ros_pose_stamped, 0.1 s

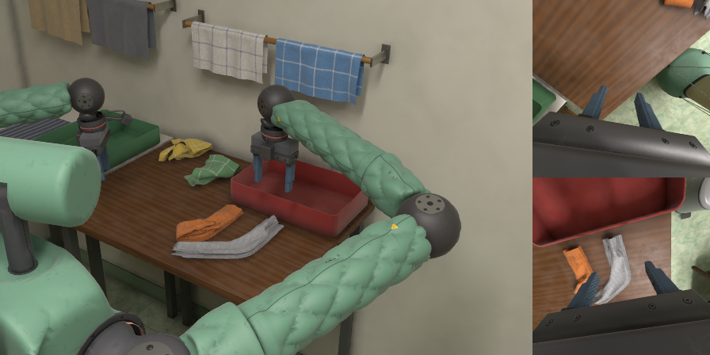R 765 11 158, -2 0 -100, 0 -100 0, 80. L 579 421 142, 5 -7 -100, -83 -56 0, 50. Camera -357 -710 903, 73 48 -48, 56 -83 2
right_pose: {position: {x: 0.7652, y: 0.0107, z: 0.1577}, orientation: {x: 1.000, y: 0.000, z: -0.012, w: 0.002}}
right_gripper: {position: 0.0801}
left_pose: {position: {x: 0.5792, y: 0.4215, z: 0.1419}, orientation: {x: 0.883, y: -0.468, z: 0.038, w: 0.019}}
left_gripper: {position: 0.0496}

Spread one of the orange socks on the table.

right_pose: {position: {x: 0.7680, y: 0.0528, z: 0.1432}, orientation: {x: 1.000, y: 0.000, z: -0.016, w: -0.002}}
left_pose: {position: {x: 0.5788, y: 0.4211, z: 0.1422}, orientation: {x: 0.883, y: -0.468, z: 0.038, w: 0.019}}
